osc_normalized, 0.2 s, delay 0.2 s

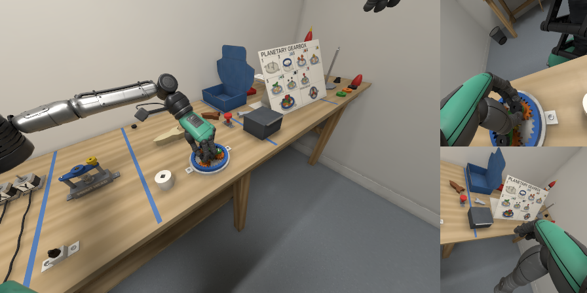R 521 -142 387, 0 1 -100, 99 16 1, 96, tips 15 -12 123, 21 106 124, 4 106 125, -13 107 122, -28 104 102. L 512 185 55, 1 1 -100, 33 94 1, 16, tips 15 -32 124, 24 -62 125, 6 -63 125, -10 -43 56, -22 -42 51. Base. Camera 205 23 384, 72 23 -66, 25 -97 -7

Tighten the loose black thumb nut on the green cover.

[0.000, 0.000, 0.000, 0.000, 0.000, 0.000, -1.00, 0.000, 0.000, 0.000, 0.000, 0.000, 0.000, 0.000, 0.000, 0.000, 0.000, 0.000, 0.000, 0.000, 0.000, 0.000, 0.002, -0.006, -0.001, 0.003, 0.004, -0.079, 0.98, 0.006, 0.008, 0.005, 0.001, -0.013, 0.004, 0.002, -0.006, 0.005, 0.000, 0.000, 0.000, 0.000, 0.000, 0.000, 0.000, 0.000, 0.000]
